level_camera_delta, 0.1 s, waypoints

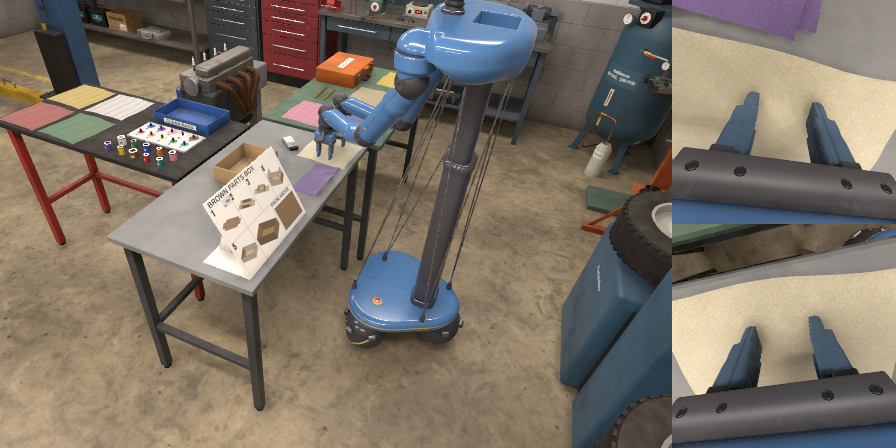R 71 1078 2008, 0 100 0, 91 0 -40, 50. L 7 1079 1875, 0 100 0, -92 0 40, 50. Base. Camera 1093, 4 62 78, 100 -6 0

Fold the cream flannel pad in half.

R500503500500500500495 L500504500501500501495 B500500500
